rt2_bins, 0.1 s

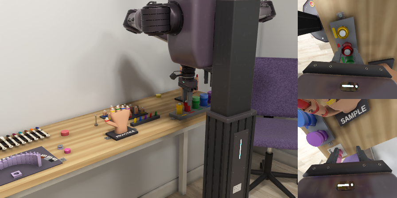R 389 -371 856, 0 0 -100, 97 -25 0, 57. L 278 -116 825, 0 0 -100, 98 -18 0, 35. Base. Camera -920 921 1364, 79 -53 -31, -56 -83 -1

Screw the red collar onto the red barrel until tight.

0 128 128 128 128 128 128 124 128 128 128 128 128 128 186 128 128 128
